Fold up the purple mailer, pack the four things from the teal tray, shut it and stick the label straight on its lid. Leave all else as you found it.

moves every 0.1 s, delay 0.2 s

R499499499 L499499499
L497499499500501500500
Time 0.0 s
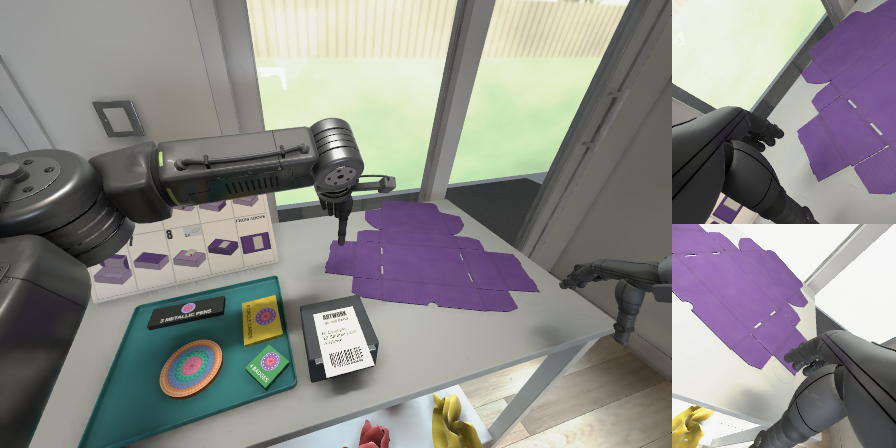C533 R599583317500600500501500600081t513490603i518589604m503589605r489590602l476588586e611511225 L502573359500600500499500400081t513510603i518411604m503410605r489410602l476412586e431534305 E501533

L490500498499503500500
L476502497499507499500
L461503495498513499500
L446505491499517498500
L437506486500521498500e433517473
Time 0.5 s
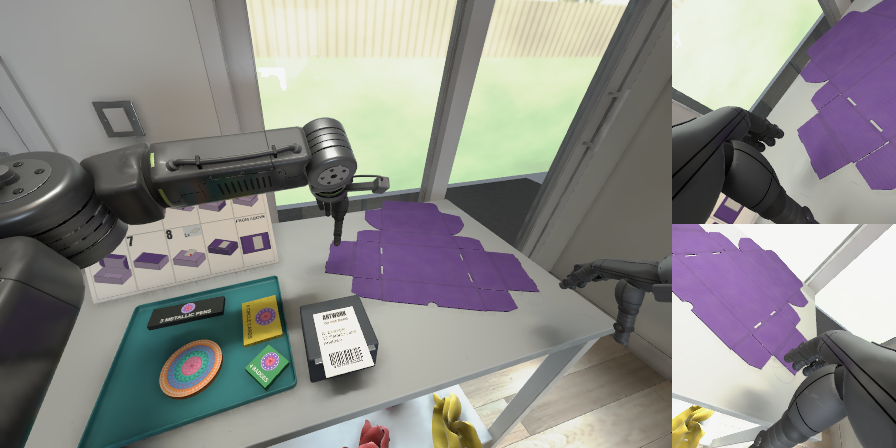C533 R599583317500600500501500600081t513490603i518589604m503589605r489590602l476588586e610511225 L499573358500600499495499400081t513510603i518411604m503410605r489410602l476412586e428535305 E501533

L434507479502522498500e429518463
L436507474504522498500
L442506471505520498500
L451505472506517499500
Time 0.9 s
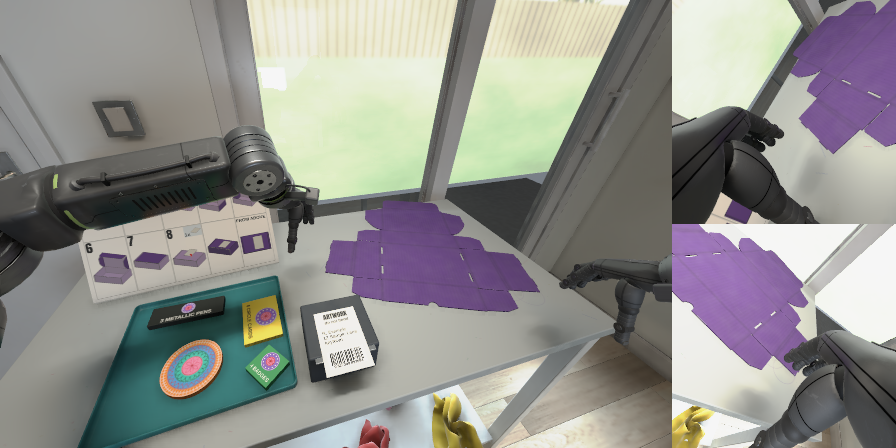C533 R599583317500600500501500600081t513490603i518589604m503589605r489590602l476588586e611511225 L480575354502600499472500404081t513510603i518411604m503410605r489410602l476412586e405540296 E501533

L464504477505513499500
L478503484504509500500
hold
hold
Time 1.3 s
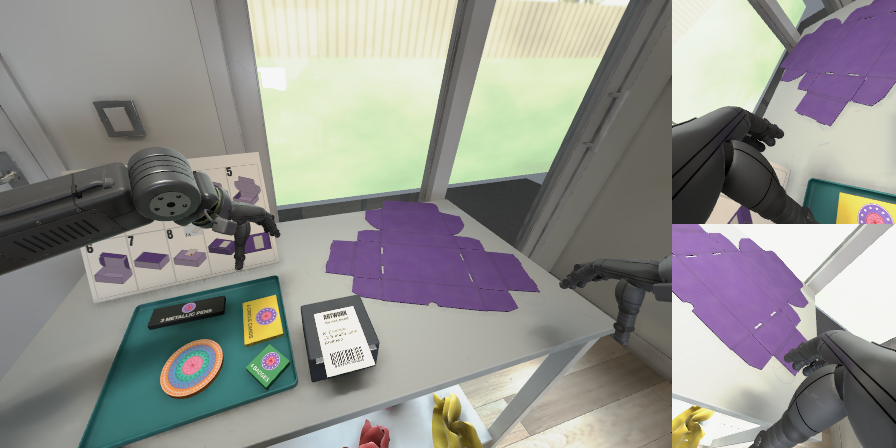C533 R599583317500600500501500600081t513490603i518589604m503589605r489590602l476588586e611511226 L462577345504600506452508413081t513510603i518411604m503410605r489410602l476412586e387548281 E501533

L499499499
hold
hold
hold
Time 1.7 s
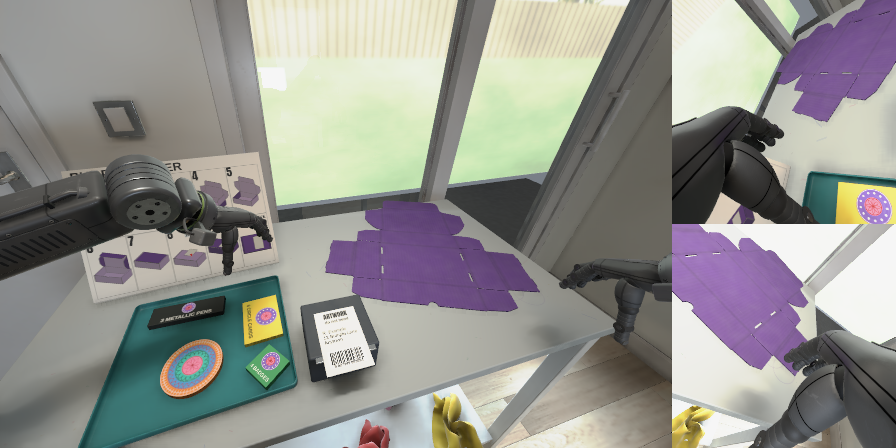C533 R599583317500600500501500600081t513490603i518589604m503589605r489590602l476588586e611511226 L459578344504600508448509415081t513510603i518411604m503410605r489410602l476412586e384549278 E501533

hold
L500499498
hold
hold
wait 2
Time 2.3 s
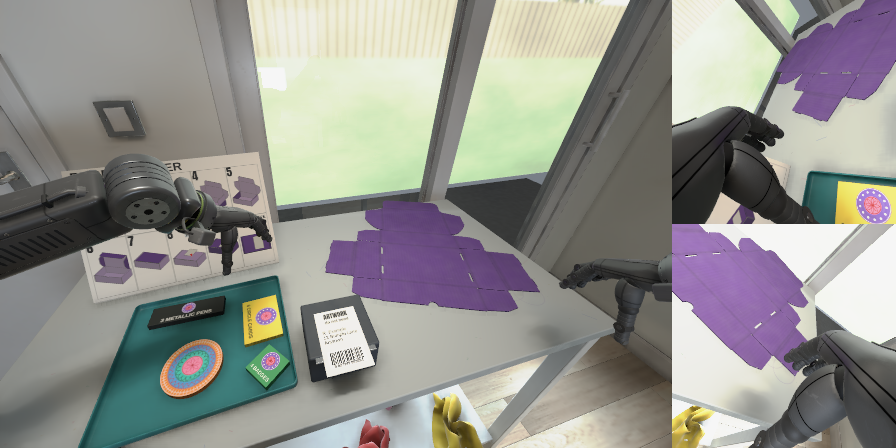C533 R599583317500600500501500600081t513490603i518589604m503589605r489590602l476588586e611511226 L459578343504600508449509415081t513510603i518411604m503410605r489410602l476412586e384549277 E501533

R501500499
R503500498501501502500e506507496
R506501497502503504500e512516491
R508503496503504507500e518527487
R507506497504504510500e523538486
R503510500504502512500e527549488
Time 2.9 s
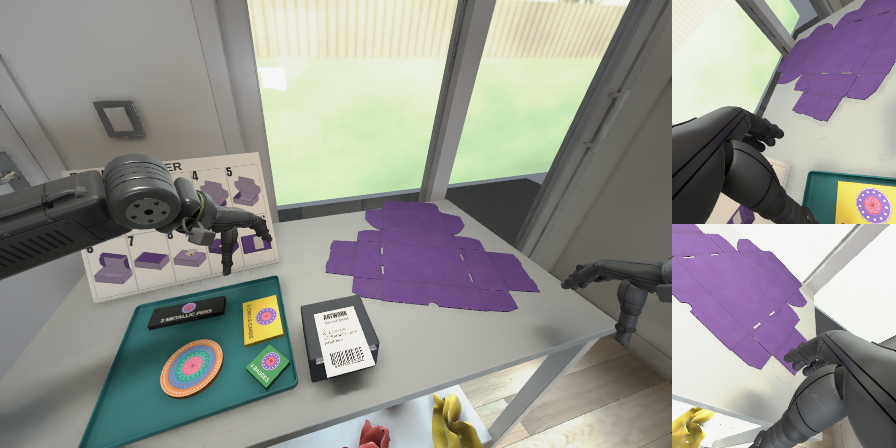C533 R600583317498600501503499600081t513490603i518589604m503589605r489590602l476588586e613513224 L459578343504600508449509415081t513510603i518411604m503410605r489410602l476412586e384549277 E501533

R496514505504500513500e529559495
R486517511503498514500e528566505
R474516518503494514500e525570517
R461513525502490512500e520567533
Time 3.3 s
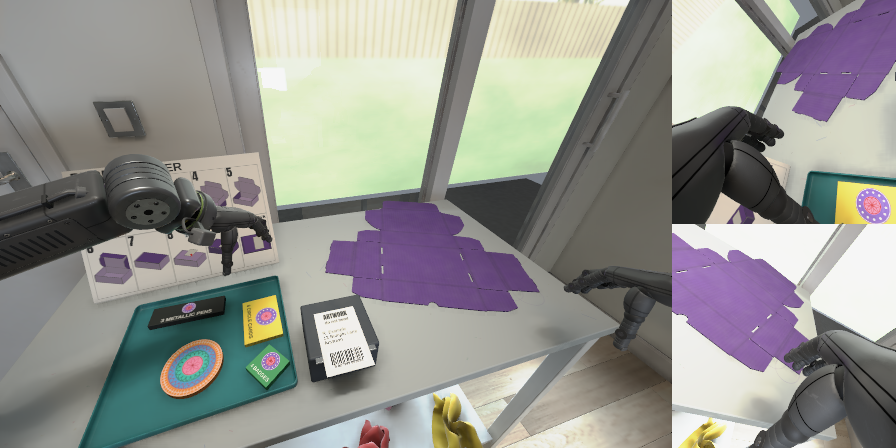C533 R601587317484599506506495600081t513490603i518589604m503589605r489590602l476588586e622529220 L459578343504600508449509415081t513510603i518411604m503410605r489410602l476412586e384549278 E501533

R448507530502486508500e514559548
R438501533502483504500
R432493532503481499500e498535567 Le500500499
R430486529504480495500e491520570 Le500500500
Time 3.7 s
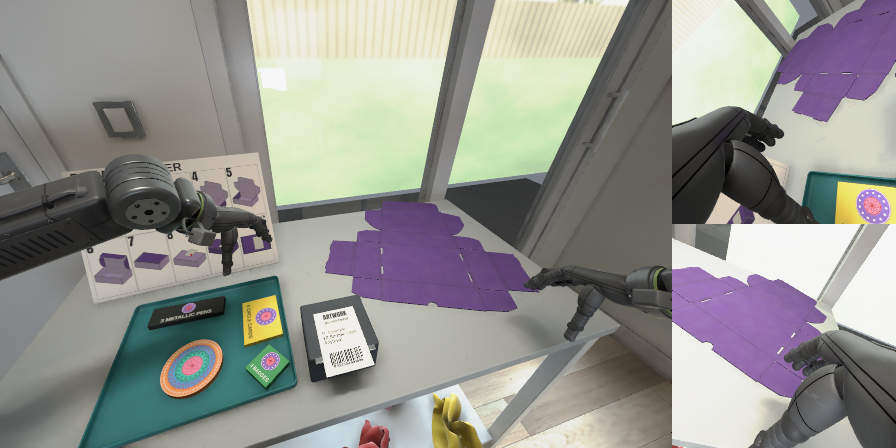C533 R588592325468595506497493600081t513490603i518589604m503589605r489590602l476588586e629553229 L459578343504600508449509415081t513510603i518411604m503410605r489410602l476412586e384549278 E501533

R432480525505480491500e486503570 Le500500500
R438477520505482487500e481490565 Le500500500
R446476515506485485500e479482556
R455476511506488485500e479477546
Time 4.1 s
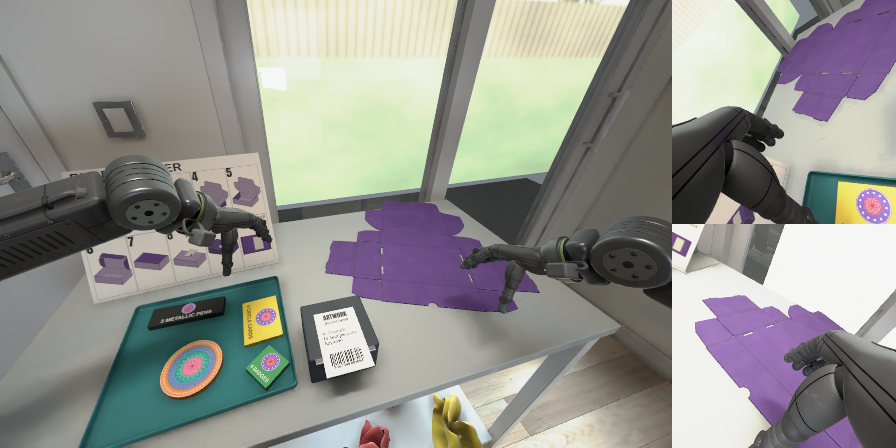C533 R564588336471596502473490596081t513490603i518589604m503589605r489590602l476588586e627562253 L459578343504600508449509415081t513510603i518411604m503410605r489410602l476412586e384549277 E501533

R465480507506490486500e481476535
R475484504505493489500e484479525
R485489502504496492500e489487516
R493494501502498496500e494492508
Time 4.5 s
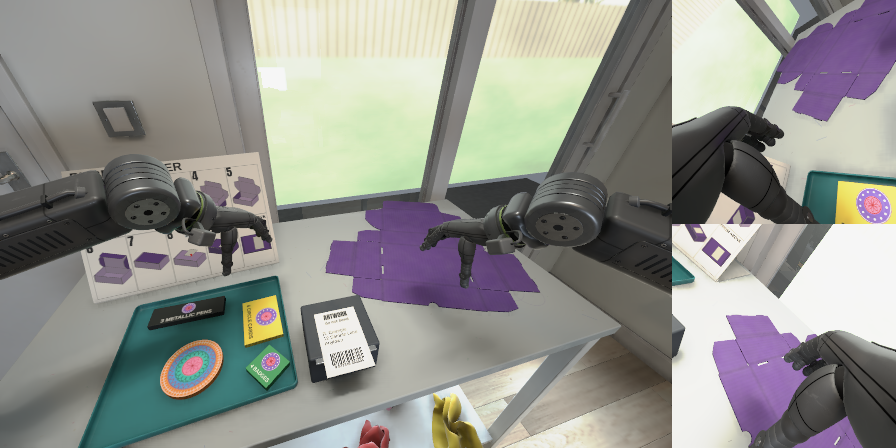C533 R548581341489599505456491589081t513490603i518589604m503589605r489590602l476588586e620555270 L459578343504600508449509415081t513510603i518411604m503410605r489410602l476412586e384549277 E501533

Re497498504
hold
hold
hold
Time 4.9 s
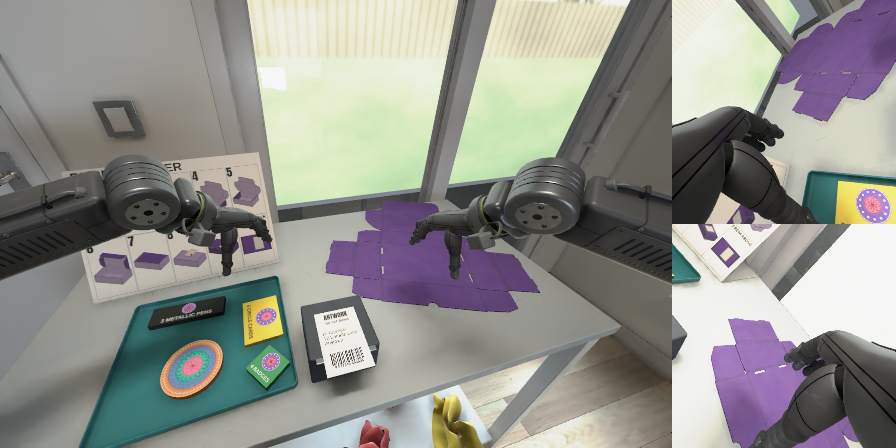C533 R544578342496600507452492587081t513490603i518589604m503589605r489590602l476588586e617551274 L459578343504600508449509415081t513510603i518411604m503410605r489410602l476412586e384549277 E501533

hold
hold
R500499498
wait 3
B500499500
B501494500
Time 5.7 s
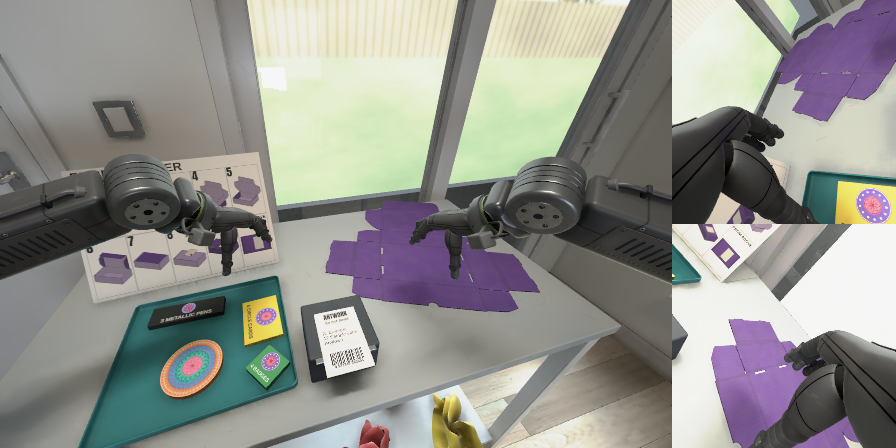C533 R544578342496600507452491587081t513490603i518589604m503589605r489590602l476588586e617551274 L459578343504600508449509415081t513510603i518411604m503410605r489410602l476412586e384549277 E501533

B502486500
R502500499 B503477499
B504469499
B505461499
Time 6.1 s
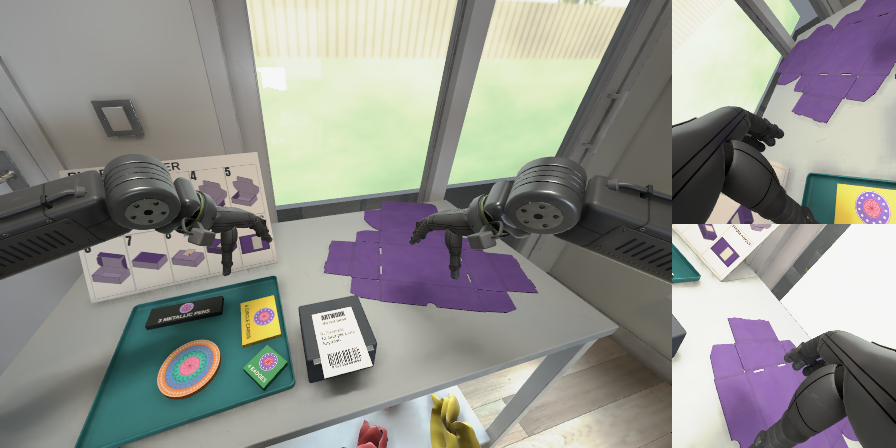C533 R545578342496600508452492587081t513490603i518589604m503589605r489590602l476588586e619551274 L460578343505600508449509415081t513510603i518411604m503410605r489410602l476412586e386549277 E501533

B506454498
R501499499 B507447498
B508442498
B509437498
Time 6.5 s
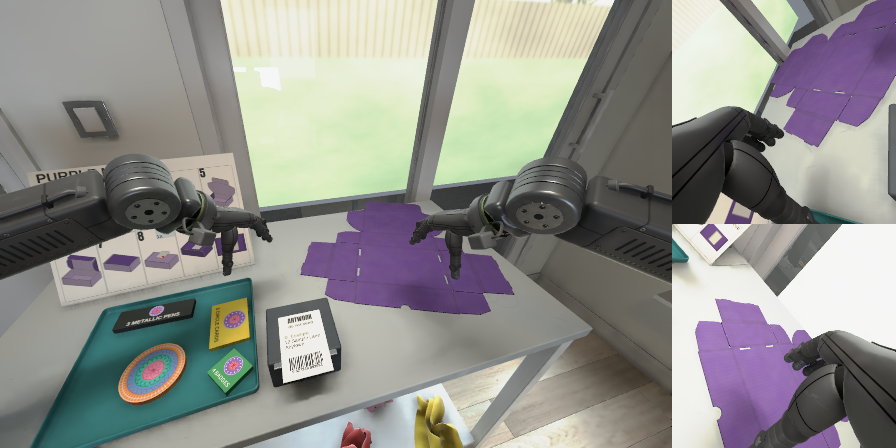C533 R545578342496600507452492587081t513490603i518589604m503589605r489590602l476588586e618551274 L460578343505600508449509415081t513510603i518411604m503410605r489410602l476412586e385549277 E501533

B509434498
B509431498
B509430498
B509430498
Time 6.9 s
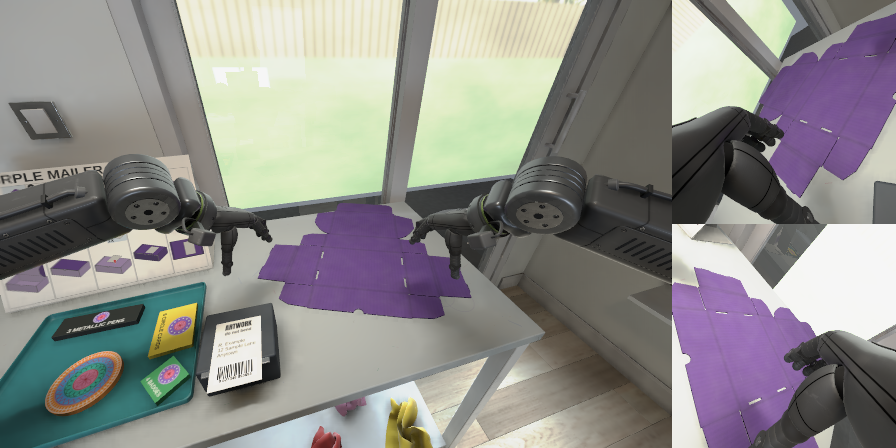C533 R544578342496600507452492587081t513490603i518589604m503589605r489590602l476588586e618551274 L459578343504600508449509415081t513510603i518411604m503410605r489410602l476412586e385549277 E501533

B509431497
B509433497
B509436498
B508441499
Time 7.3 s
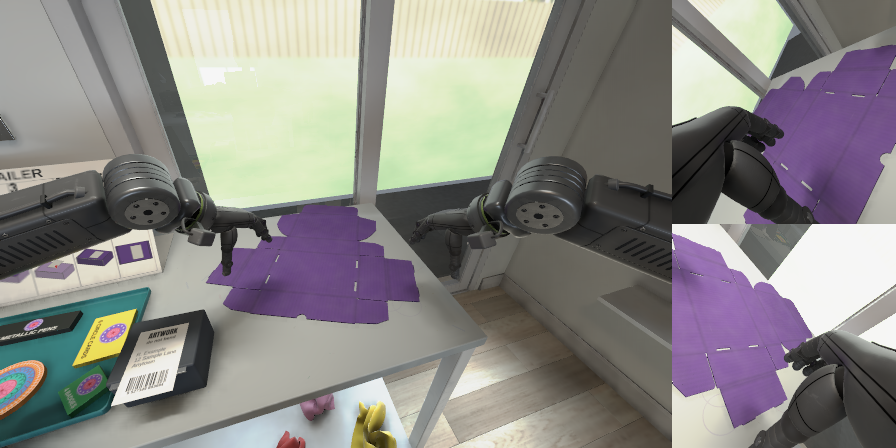C533 R544578342496600507452491587081t513490603i518589604m503589605r489590602l476588586e617551274 L459578343504600508449509415081t513510603i518411604m503410605r489410602l476412586e384549277 E501533

B507446498
B506452498
B506459499
B505467499
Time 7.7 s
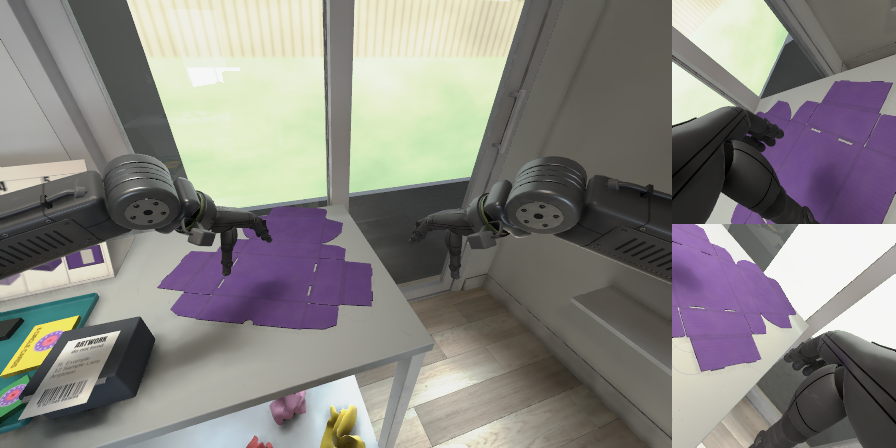C533 R544578342496600507452491587081t513490603i518589604m503589605r489590602l476588586e617551274 L459578343504600508449509415081t513510603i518411604m503410605r489410602l476412586e384549277 E501533

B503475499
B502484499
B501493500
hold
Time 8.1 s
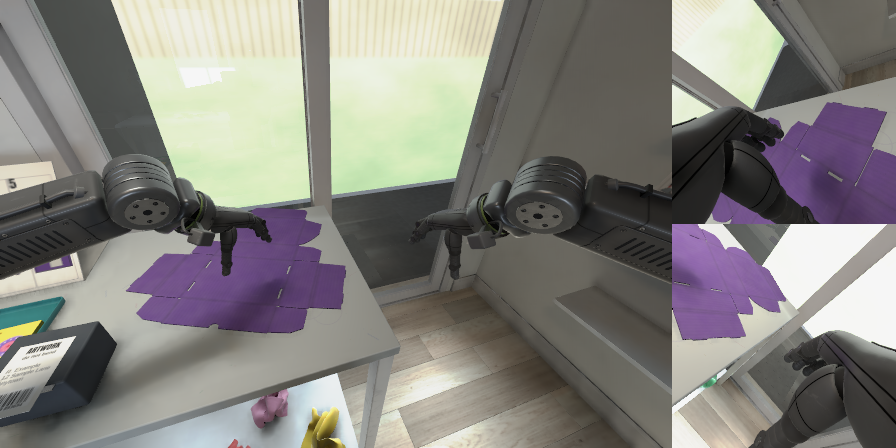C533 R544578342496600507452491587081t513490603i518589604m503589605r489590602l476588586e616551274 L459578343504600508449509415081t513510603i518411604m503410605r489410602l476412586e383549277 E501533

hold
hold
hold
hold
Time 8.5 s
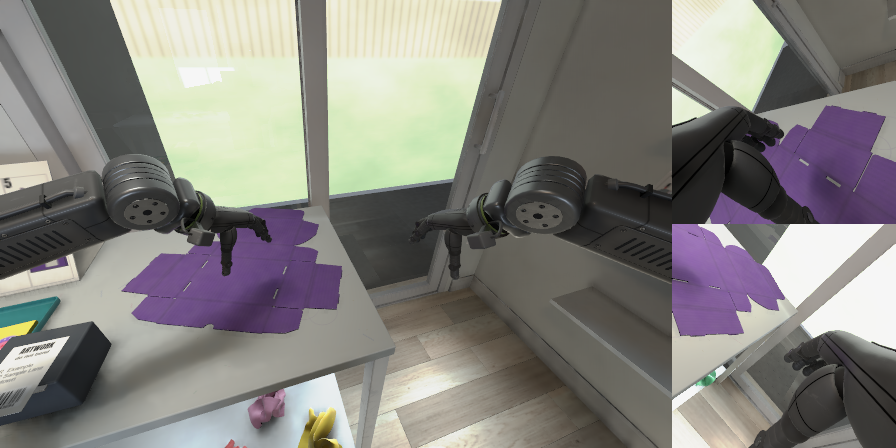C533 R544578342496600507452491587081t513490603i518589604m503589605r489590602l476588586e618551274 L459578343504600508449509415081t513510603i518411604m503410605r489410602l476412586e385549277 E501533

E499509
E497524
E496532
E496526
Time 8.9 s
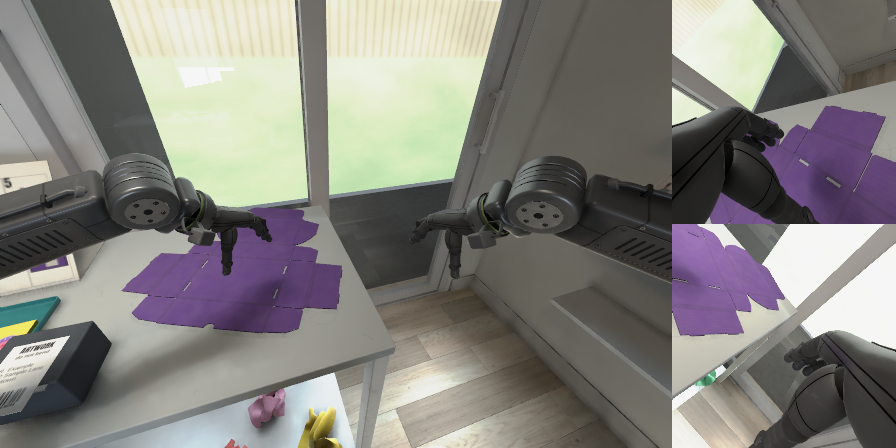C533 R544578342496600507452491587081t513490603i518589604m503589605r489590602l476588586e617551274 L459578343504600508449509415081t513510603i518411604m503410605r489410602l476412586e384549277 E501533

hold
hold
hold
hold
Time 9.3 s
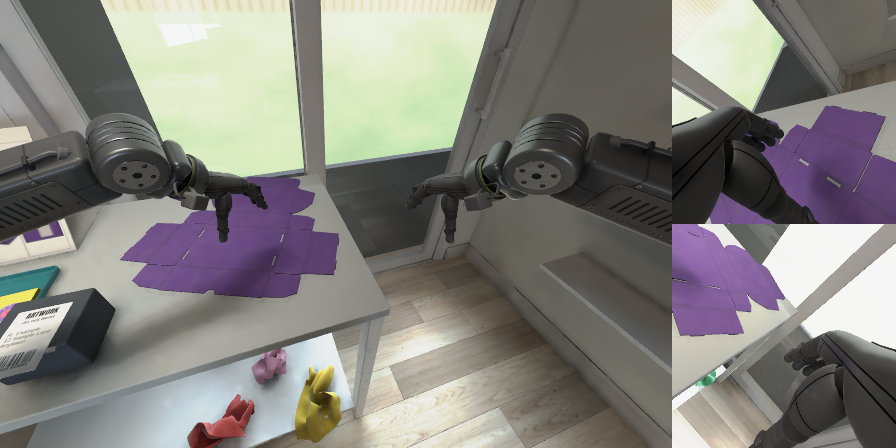C540 R543575343496600507450491586081t513490603i518589604m503589605r489590602l476588586e617549277 L457575343504600508450509414081t513510603i518411604m503410605r489410602l476412586e384546276 E500540

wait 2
Lt511496501i500501500m500506500r500504500l500504503
Lt516490501i501504501m500513501r500511502l499510505
Lt515479502i500507502m500513501r500513502
Lt510471501i500509502m500513500r500512501l499508503
Lt506469498m500511499r500509500l500504501
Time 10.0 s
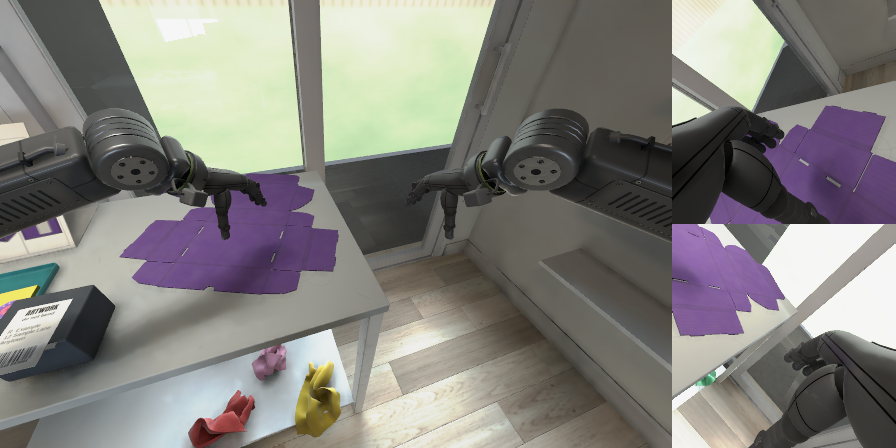C540 R542575343496600507450491586081t513490603i518589604m503589605r489590602l476588586e617548277 L457575343504600508450509414080t522507604i518413605m503416605r490414603l476416588e384546276 E500540

Lt504470495r500506499l500503501
Lt503472492i500504500r500505499l501504501
Lt503480492r500504499
Lt503489495i500504500r500503499l501502500
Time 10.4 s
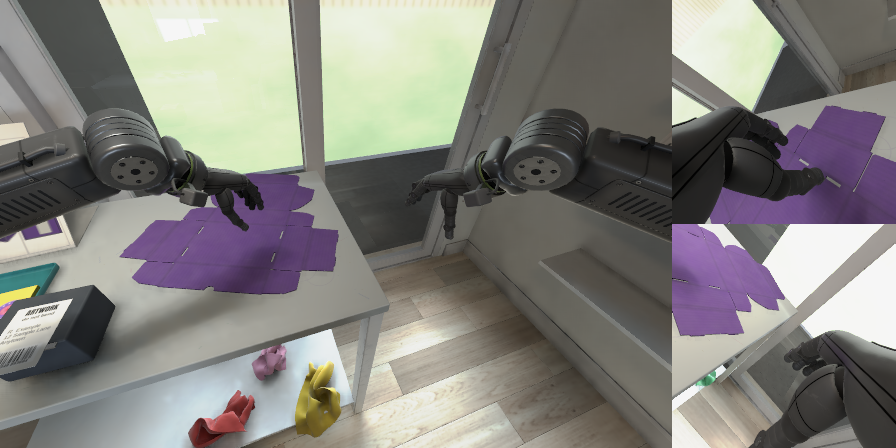C540 R542575343496600507450491586081t513490603i518589604m503589605r489590602l476588586e617548277 L457575343504600508450509414034t532472604i518421607m503431605r490428603l475424591e384546276 E500540

Lt503496497i500504500l501501500
Lt503499498l501502500
Lt503499499i500503499
Lt503500499i500503499l500502500
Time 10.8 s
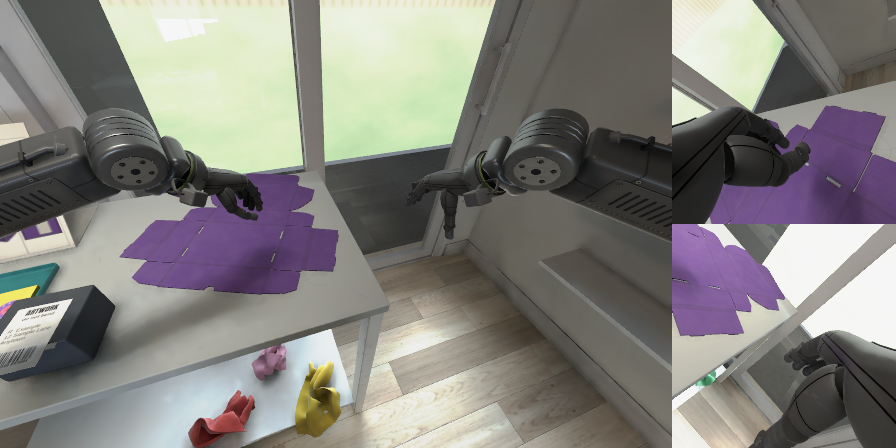C540 R542575343496600507450491586081t513490603i518589604m503589605r489590602l476588586e617548277 L457575343504600508450509414012t536454597i518426607m503432605r490432602l476428592e384546276 E500540

Lt498500501i500503499
Lt503500499i500503499
hold
Li500501500
Lt503500499
Lt503500499
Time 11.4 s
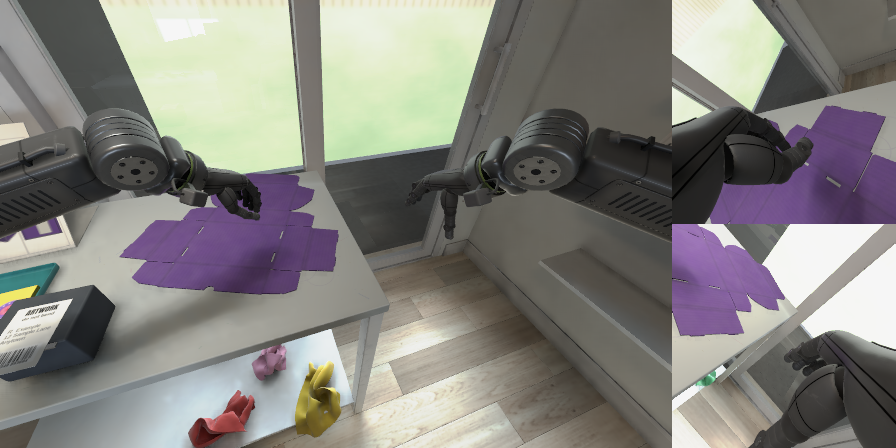C540 R542575343496600507450491586081t513490603i518589604m503589605r489590602l476588586e617548277 L457575343504600508450509414008t541453594i518432605m503432605r490432602l477430592e384546276 E500540

hold
Lt503499499
Lt503499499
Lt503499499
Lt503500498
Lt503500498
Lt503500498
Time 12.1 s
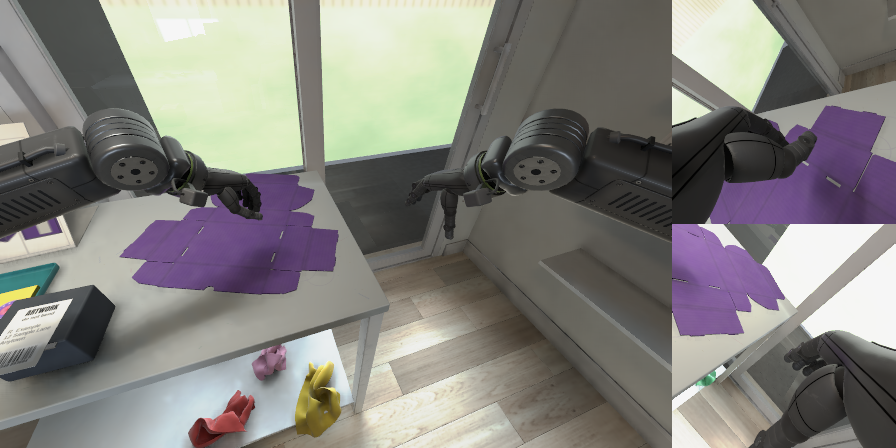C540 R542575343496600507450491586081t513490603i518589604m503589605r489590602l476588586e617548277 L457575343504600508450509414007t547452593i518432605m503432605r490432602l477430592e384546276 E500540

Lt503500499
Rt511504501i500499500m500494500r500496500l500496502 Lt503499499
Rt516510501i501496501m500487501r500488502l499490505 Lt503499499
Rt515521502i500493502m500487501r500487502 Lt503499498
Rt510529501i500491502m500487500r500488501l499492503 Lt506498495
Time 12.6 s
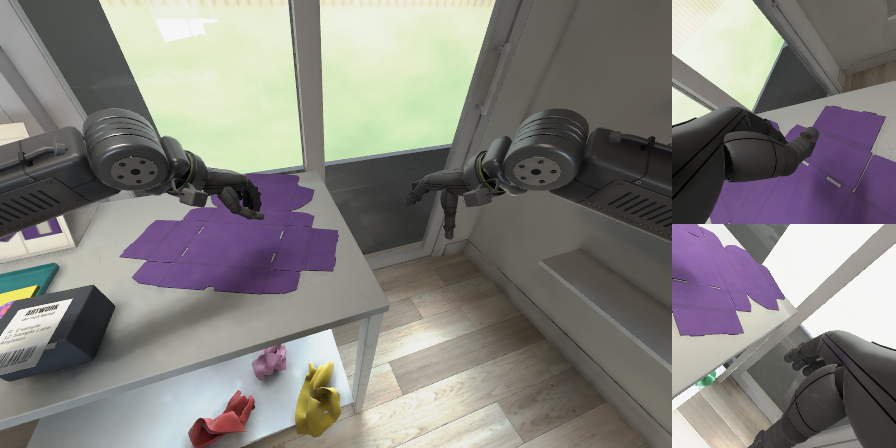C540 R542575343496600507450491586081t515490604i518589604m503588605r489589602l476587586e617548277 L457575343504600508450509414007t551452590i518432605m503432605r490432602l477430592e384546276 E500540

Rt506531498m500489499r500492500 Lt508498493
Rt504530495r500494499l500497501 Lt509497492
Rt503528492i500496500r500495499l501496501 Lt509497492
Rt503519492r500496499 Lt508496492
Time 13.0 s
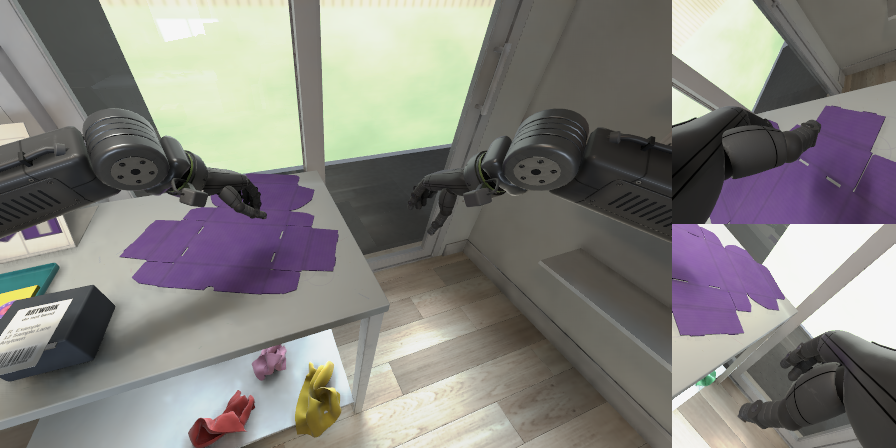C540 R542575343496600507450491586044t531519605i518579607m503572606r490574604l475576591e617548277 L457575343504600508450509414005t558450586i518432605m503432605r490432602l477430592e384546276 E500540

Rt503511495i500497500l501498500 Lt507496491
Rt503504497i500496500l501499500 Lt506496491
Rt503502498l500498500 Lt505496492
Rt503501499i500497500 Lt504497493
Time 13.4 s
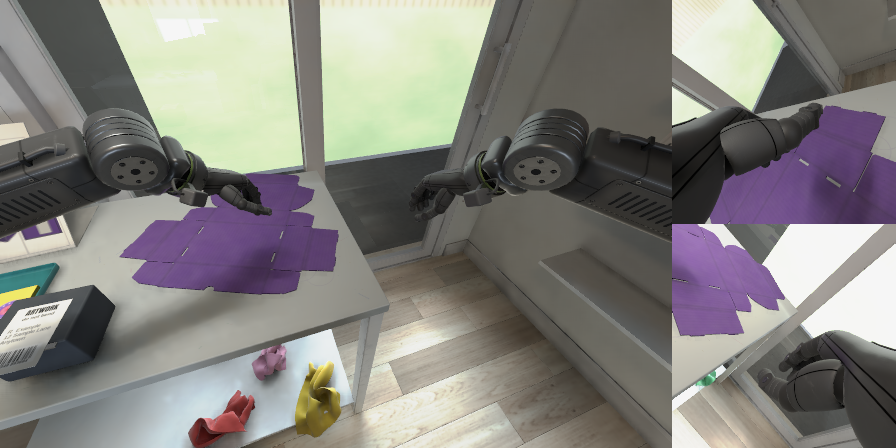C540 R542575343496600507450491586013t535545597i518575607m503568605r490569603l476572592e617548277 L457575343504600508450509414000t568445575i518432605m503432605r490432602l477430592e384546276 E500540

Rt503500499i500497499l500498500 Lt503497493
Rt503500499 Lt502497494
Rt498500501i500497499 Lt502497494
Rt503500499 Lt502497494
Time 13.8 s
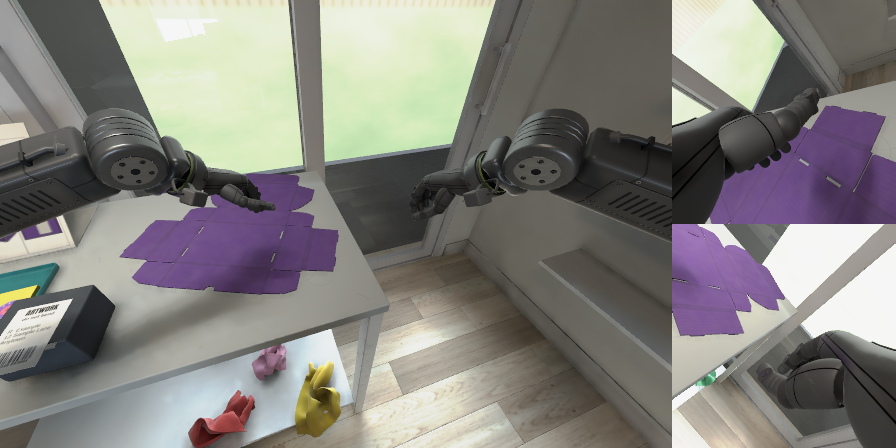C540 R542575343496600507450491586010t539547595i518571606m503568605r490569603l476570592e617548277 L457575343504600508450509414000t574441566i518432605m503432605r490432602l477430592e384546276 E500540

Lt501497494
Ri500499500
Rt503500499
Rt503501499
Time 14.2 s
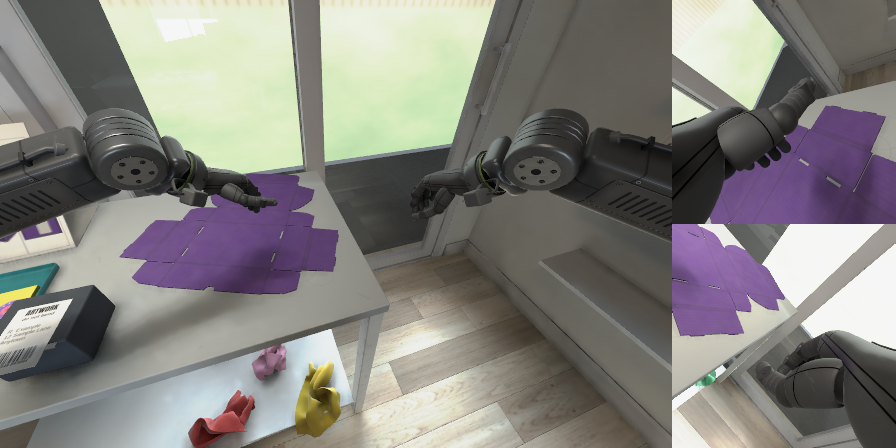C540 R542575343496600507450491586008t541547595i518568605m503568605r490569603l477570592e617548277 L457575343504600508450509414000t576437558i518432605m503432605r490432602l477430592e384546276 E500540

Rt503501499
Rt503501499
Rt503500499
Rt503500498
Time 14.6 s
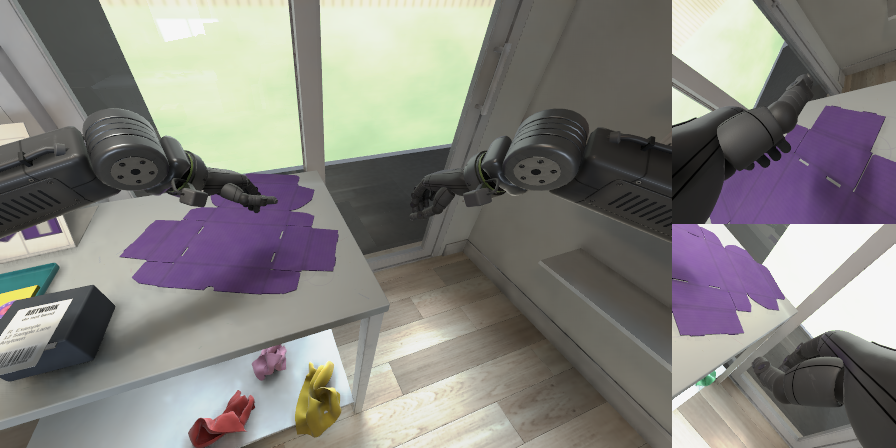C540 R542575343496600507450491586007t545548593i518568605m503568605r490569603l477570592e617548277 L457575343504600508450509414000t576436556i518432605m503432605r490432602l477430592e384546276 E500540

Rt503500498
Rt503500498
Rt503501499
Rt503501499
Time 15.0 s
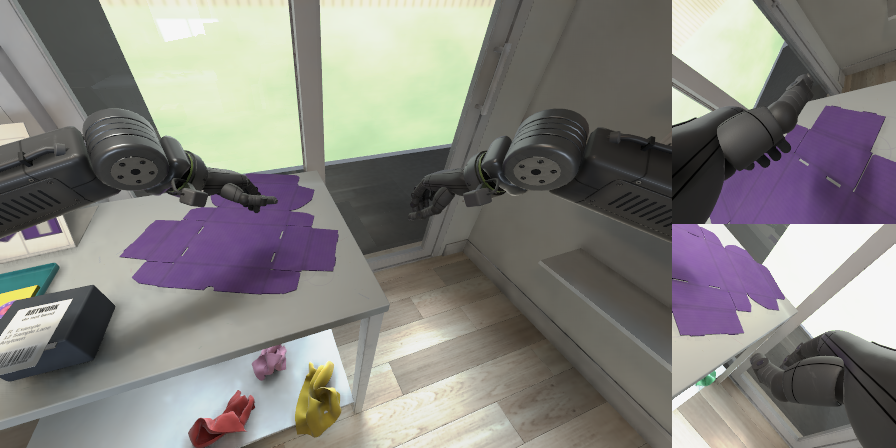C540 R542575343496600507450491586007t549548591i518568605m503568605r490569603l477570592e617548277 L457575343504600508450509414000t576436556i518432605m503432605r490432602l477430592e384546276 E500540

R497501501t503501498 L497501501500499500500
R483509511499500502500t506501496 L483506510499496498500
R467517523497500504500t508502494 L466513521499492496500
R456524531496499505500t509503493 L454518528499489495500
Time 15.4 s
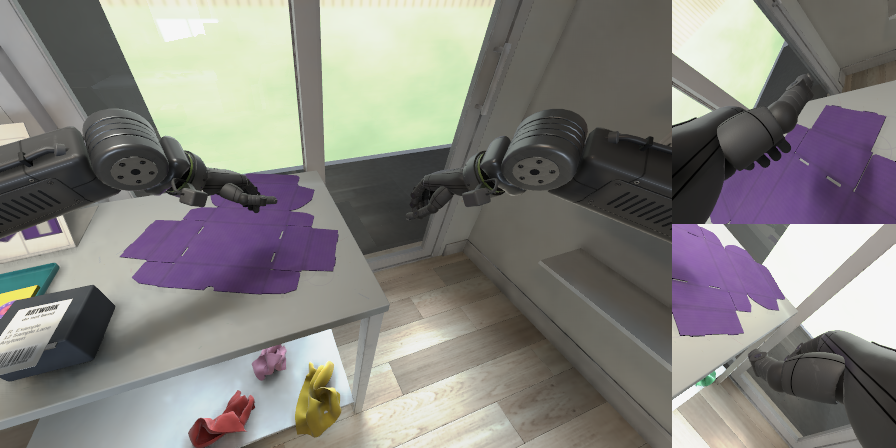C540 R542576344496600507450491586006t553549589i518568605m503568605r490568603l477570592e616548277 L457575344504600508451509414000t576436556i518432605m503432605r490432602l477430592e383546276 E500540

R451526534496499506500t509503492 L449520531498487495500
R451527534496499506500t508504492 L450520531498487495500
R452526533497500506500t507504491e457511537 L451519530499487495500
R452526534497500506500t506504491e456512533 L450519530499487496500
